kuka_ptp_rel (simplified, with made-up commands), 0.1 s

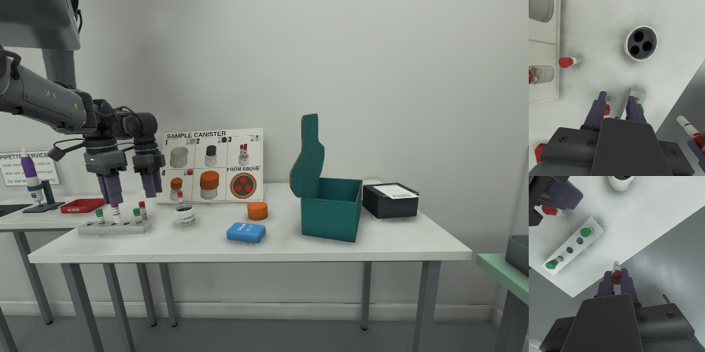R joints -14 39 -69 126 8 -85 40, 90 -95 137, 0 0 -100, 45 -90 0, 16. L joints -11 16 -54 108 3 -88 21, 198 19 105, 0 0 -100, -52 -85 0, 38. Torso joints 619. Base. Camera 118 -811 330, 49 83 -25, 85 -52 -6

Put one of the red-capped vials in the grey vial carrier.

R: PTP_REL {A1 -1.88, A2 -3.69, A3 5.51, A4 -1.22, A5 -0.27, A6 -1.14, A7 -5.26}
R: GRIP(11.5)
L: PTP_REL {A1 -1.45, A2 2.28, A3 -0.02, A4 1.67, A5 -0.59, A6 1.04, A7 -0.80}
